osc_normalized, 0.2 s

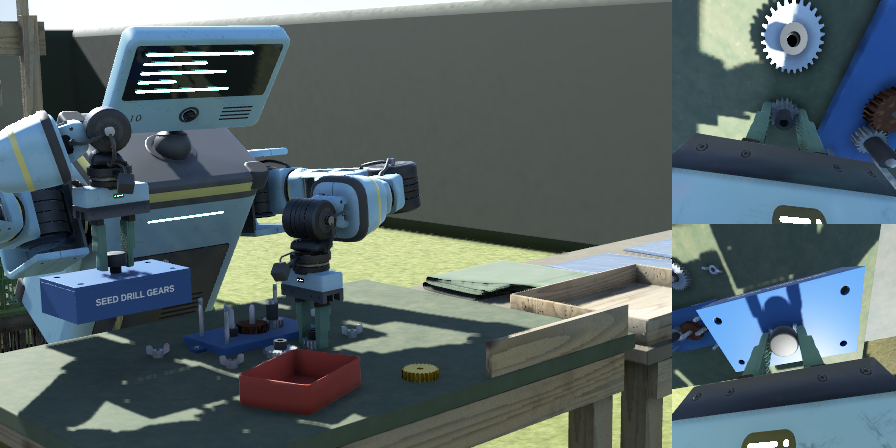R 387 -276 179, -1 1 -100, -1 -100 -1, 35. L 498 35 13, 0 1 -100, -100 0 0, 34. Base. Camera 1897 -1136 490, -74 65 -15, 66 75 -2

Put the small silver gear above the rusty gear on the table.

[0.000, 0.000, 0.000, 0.000, 0.000, 0.000, 0.54, -0.004, 0.006, 0.000, 0.000, 0.000, 0.000, 0.15, 0.000, 0.000, 0.000]
